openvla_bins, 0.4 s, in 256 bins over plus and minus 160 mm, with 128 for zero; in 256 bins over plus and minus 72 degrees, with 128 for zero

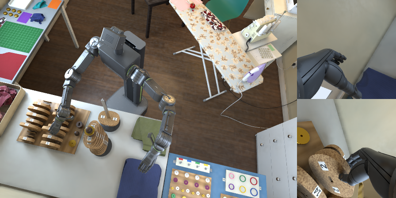R -700 234 1386, -60 31 74, -14 87 -47, 17, tips 14 25 104, 17 55 105, 4 55 105, -10 54 103, -23 51 92. L -22 363 1067, -21 56 80, 57 -60 56, 81, tips 13 10 103, 18 -89 104, 3 -90 105, -11 -90 102, -24 -88 86. Base. Camera 1569, 8 -42 -90

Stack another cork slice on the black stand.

143 105 106 136 102 119 7 128 128 128 128 128 128 128 128 128 128 127 128 128 128 128 128 128 128 128 128 128 255 128 128 128 128 128 128 128 128 128 128 128 128 128 128 128 128 128 128
